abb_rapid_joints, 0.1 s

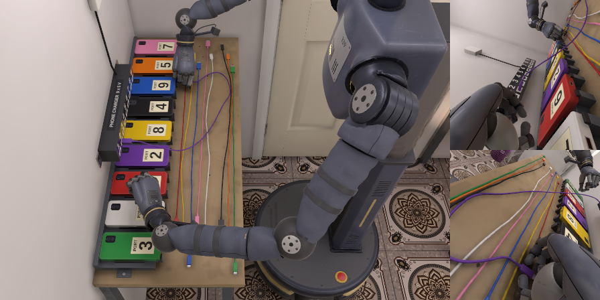R joints 47 46 -68 63 108 -61 -99, 533 -294 0, 12 -2 -99, -7 100 -3, 8, tips 17 31 107, 18 64 107, 7 44 74, -10 40 67, -21 39 62. L joints 31 35 -39 61 136 -48 -135, 632 195 80, 64 -42 -64, 2 85 -53, 1, tips 17 -35 106, 18 -58 108, 6 -43 74, -10 -40 66, -21 -39 59. Torso joints 821. Base. Camera 368 805 1144, 2 -58 -82, -100 -3 0
T_ROB_R: MoveAbsJ [47.3,46.1,-68.3,62.7,108.2,-60.7,-99.1], vmax, fine, tool0;
T_ROB_R: g_MoveTo 8.2;
T_ROB_R: Set_thumb [17.3,30.5,106.7];
T_ROB_R: Set_index [17.9,63.5,107.5];
T_ROB_R: Set_middle [6.6,43.8,74.4];
T_ROB_R: Set_ring [-9.9,39.8,66.9];
T_ROB_R: Set_little [-21.0,39.0,61.9];
T_ROB_L: MoveAbsJ [30.9,35.2,-38.5,60.8,135.6,-48.4,-134.7], vmax, fine, tool0;
T_ROB_L: g_MoveTo 0.6;
T_ROB_L: Set_thumb [17.2,-35.3,106.2];
T_ROB_L: Set_index [18.3,-58.3,107.8];
T_ROB_L: Set_middle [5.8,-43.4,73.8];
T_ROB_L: Set_ring [-10.0,-40.1,65.8];
T_ROB_L: Set_little [-21.4,-38.8,59.1];
Set_torso [821.0];
Set_base [0.0,0.0,0.0];

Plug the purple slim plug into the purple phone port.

T_ROB_R: MoveAbsJ [44.5,47.8,-66.2,65.4,109.3,-56.6,-102.1], vmax, fine, tool0;
T_ROB_R: g_MoveTo 8.5;
T_ROB_R: Set_thumb [17.2,30.4,106.7];
T_ROB_R: Set_index [17.4,64.1,107.4];
T_ROB_R: Set_middle [6.6,43.9,74.6];
T_ROB_R: Set_ring [-9.9,39.8,66.7];
T_ROB_R: Set_little [-20.9,38.9,60.8];
T_ROB_L: MoveAbsJ [31.0,35.1,-38.5,60.5,135.6,-48.6,-134.8], vmax, fine, tool0;
T_ROB_L: g_MoveTo 0.4;
T_ROB_L: Set_thumb [17.3,-35.4,106.2];
T_ROB_L: Set_index [18.2,-58.0,107.6];
T_ROB_L: Set_middle [5.7,-43.5,73.9];
T_ROB_L: Set_ring [-10.1,-40.2,65.7];
T_ROB_L: Set_little [-21.1,-38.9,59.2];
